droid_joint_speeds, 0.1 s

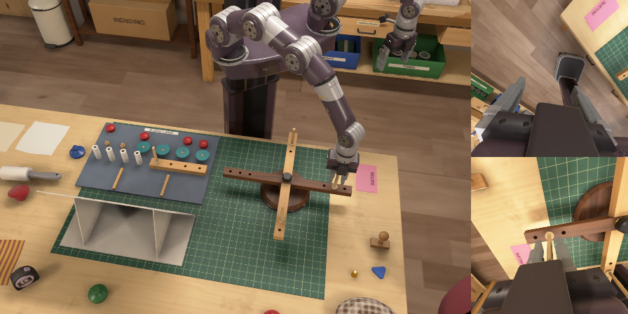R joints -21 60 29 48 0 44 56, 536 -10 129, -1 0 -100, -58 -82 1, 28. L joints 35 16 4 136 0 24 -35, 285 346 313, 0 0 -100, 0 -100 0, 94. Torso joints 938. Base. Camera 1168 -665 1311, -57 25 -78, 42 91 -1

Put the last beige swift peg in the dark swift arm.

[-0.01, -0.32, 0.00, 0.18, 0.00, 0.14, 0.01, 0.70, 0.00, 0.00, 0.00, 0.00, 0.00, 0.00, 0.00, 0.00, 0.000, 0.000, 0.000, 0.00]
